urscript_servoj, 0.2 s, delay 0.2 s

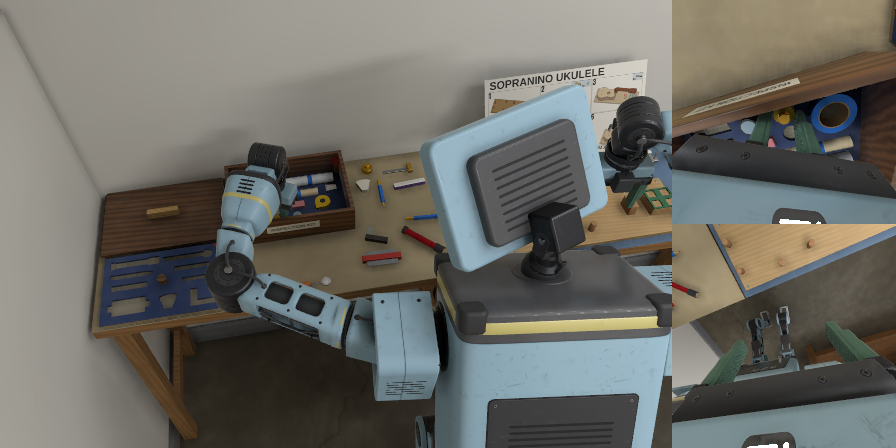R joints -3 136 82 119 -41 98 -104, 322 -174 272, 0 0 -100, 0 -100 0, 110. L joints 126 72 -87 89 -89 96 -6, 506 503 38, 0 0 -100, 38 93 0, 29. Torso joints 331. Base. Camera -424 351 1183, 62 0 -79, -3 -100 -3
servoj([-0.0459, 2.3770, 1.4327, 2.0743, -0.7080, 1.7092, -1.8177]) # right
rq_move(0) # right
servoj([2.1957, 1.2645, -1.5249, 1.5472, -1.5523, 1.6791, -0.1039]) # left
rq_move(188) # left
set_torso([0.331])
set_base([0.000, 0.000, 0.0000])

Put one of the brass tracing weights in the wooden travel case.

servoj([2.1804, 1.2663, -1.5283, 1.5499, -1.5565, 1.6610, -0.1035]) # left
rq_move(199) # left
set_base([0.000, 0.000, 0.0005])
